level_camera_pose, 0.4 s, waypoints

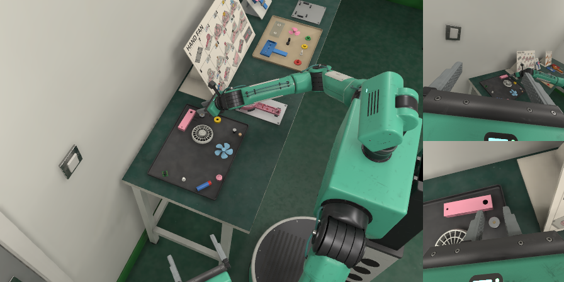R -26 1464 1117, -63 70 32, 45 -1 89, 35. L -37 1050 341, -41 7 91, 90 -13 41, 110. Base. Camera 1526, 1 84 54, 100 -1 0
R494866529437570532545499589035 L491763335459507591590487541110 B500500500

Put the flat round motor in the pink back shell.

R494875528
